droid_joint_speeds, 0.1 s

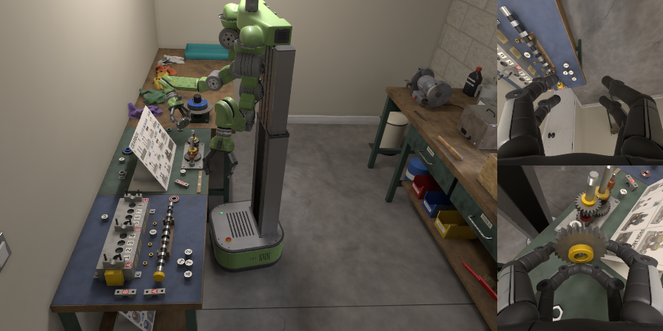R joints 27 -18 61 44 136 165 55, 365 -214 931, -26 64 -73, 88 46 9, 73, tips 18 -44 146, 18 45 146, -18 4 140, -18 -5 139. L joints 62 -25 71 86 125 141 35, 281 569 1130, 18 34 -92, -88 47 1, 64, tips 18 40 146, 18 -40 147, -18 -40 146, -18 40 147. Torso joints 843. Base. Camera 483 1741 2023, -22 -78 -58, -97 23 5

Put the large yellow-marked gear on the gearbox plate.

[-0.63, -0.26, 0.15, 0.78, -0.16, -0.01, 0.58, 0.54, 0.000, 0.000, 0.000, 0.000, 0.000, 0.000, 0.000, 0.000, 0.000, 0.000, 0.000, 0.000, 0.00, 0.00, 0.00, 0.00, 0.00, 0.00, 0.00, 0.49, 0.000, 0.000, 0.000, 0.000, 0.000, 0.000, 0.000, 0.000, 0.000, 0.000, 0.000, 0.000, 0.000, 0.000, 0.000, 0.00]
